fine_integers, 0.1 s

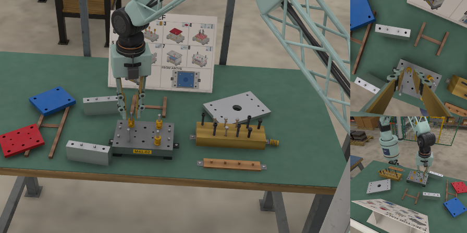R 590 700 111, -1 0 -100, 24 -97 -1, 33. Base. Camera -619 559 1069, 78 -1 -63, 3 -100 5
59023,70039,11120,-31122,-3861,131,3294,0,0,0

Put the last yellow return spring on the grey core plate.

59098,68875,14820,-30971,-2336,1664,3297,-7,2,-1
